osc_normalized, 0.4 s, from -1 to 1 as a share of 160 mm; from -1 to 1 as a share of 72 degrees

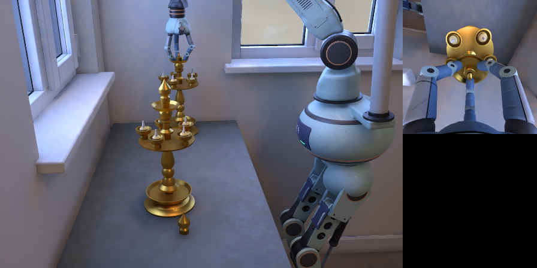R 529 -211 314, 0 -2 -100, 94 -35 0, 34, tips 0 -25 146, 21 13 146, -21 13 146. Base. Camera 525 1345 648, -5 -92 -39, -100 5 -1

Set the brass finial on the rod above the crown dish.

[-0.038, 0.084, 0.155, -0.005, 0.000, 0.033, 0.40, 0.000, -0.022, 0.002, 0.023, 0.010, -0.001, -0.026, 0.013, 0.002, 0.000, 0.000, 0.000]
